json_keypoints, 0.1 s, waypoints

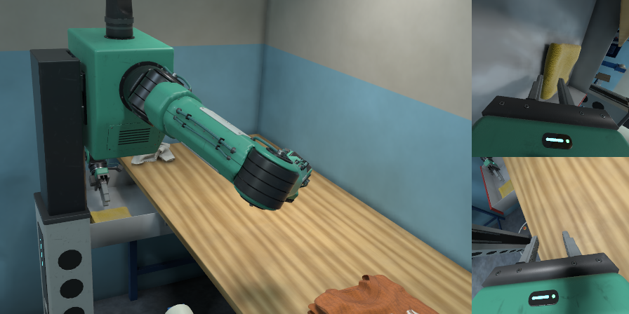R 388 -253 1008, 0 64 -77, 94 -26 -22, 50. L 123 474 717, 0 -77 -64, -1 -64 77, 31. Base. Camera -349 -1418 1696, 45 81 -37, 89 -46 6
{"right": {"points": [388.0, -328.9, 1100.2, 354.5, -243.3, 1015.4, 420.6, -261.9, 999.7]}, "left": {"points": [123.6, 566.5, 793.7, 123.0, 457.9, 736.8, 123.3, 490.3, 697.7]}, "base": [0.0, 0.0, 0.000]}

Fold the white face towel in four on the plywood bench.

{"right": {"points": [388.2, -328.8, 1100.3, 353.9, -243.8, 1015.2, 420.0, -262.1, 999.3]}, "left": {"points": [124.6, 570.4, 827.0, 124.2, 470.4, 755.6, 124.6, 509.2, 720.5]}, "base": [0.1, 0.0, -0.001]}
